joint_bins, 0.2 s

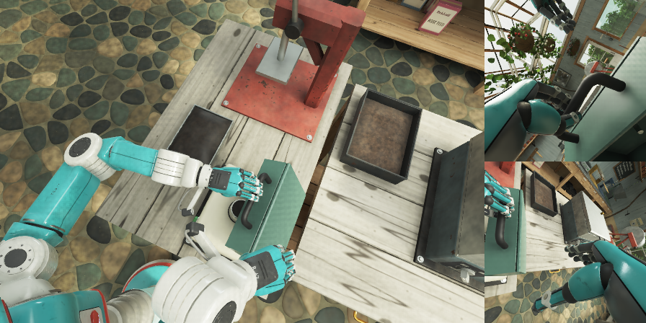R joints 133 -1 -83 43 -95 95 -136, 416 11 351, 0 0 -100, 100 0 0, 63, tips 10 -8 81, 14 69 82, 3 70 83, -8 70 80, -19 69 68. L joints 77 58 -54 105 65 -24 12, 460 120 270, 70 -39 -60, -44 43 -79, 6, tips 11 -21 82, 14 -37 82, 3 -38 83, -8 -38 80, -19 -34 72. Torso joints 353. Camera 371 15 762, 17 34 -93, 93 -35 5

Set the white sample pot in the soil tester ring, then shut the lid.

128 128 128 128 128 128 128 255 128 128 128 128 128 128 128 128 128 128 128 128 128 128 128 70 153 163 151 94 172 157 0 128 130 128 128 127 128 128 128 128 128 128 128 128 128 128 128
